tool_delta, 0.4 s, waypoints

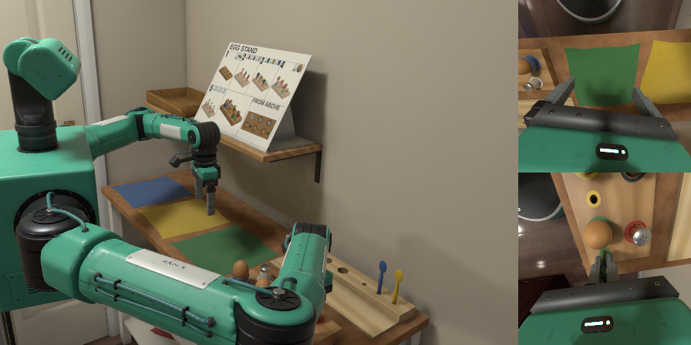R 121 664 818, 0 100 1, 81 -1 59, 9. L -143 562 1217, 0 100 0, -39 0 92, 110. Base. Camera 741, 1 35 93, 100 -3 0

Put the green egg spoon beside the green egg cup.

R500500500500500500521 L500500500500500500500
